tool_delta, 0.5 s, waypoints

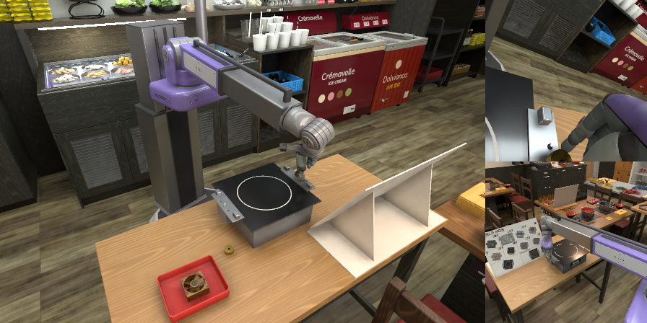R 188 552 791, 0 100 0, 7 0 100, 18, tips 15 22 122, 15 73 123, 6 36 87, -9 31 78, -18 32 70. Base. Camera 668, 0 54 84, 100 0 0

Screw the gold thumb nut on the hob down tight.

R500500500500500505489t500508501i500495500m500500500r500500500l500500501 B500500500
